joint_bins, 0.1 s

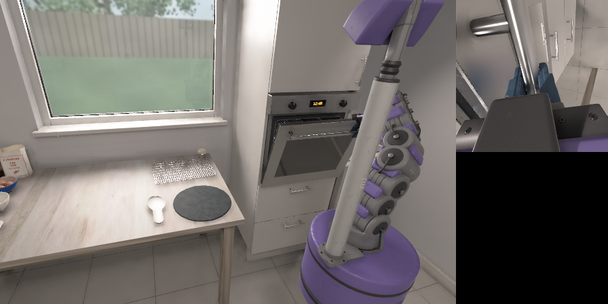R joints 86 13 -26 10 65 23 34, 574 -412 1157, 53 2 -85, -85 -2 -53, 22. Torso joints 114. Base. Camera -500 653 1649, 86 -27 -43, -28 -96 4

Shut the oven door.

118 133 132 123 104 128 148 0 127 128 128 128
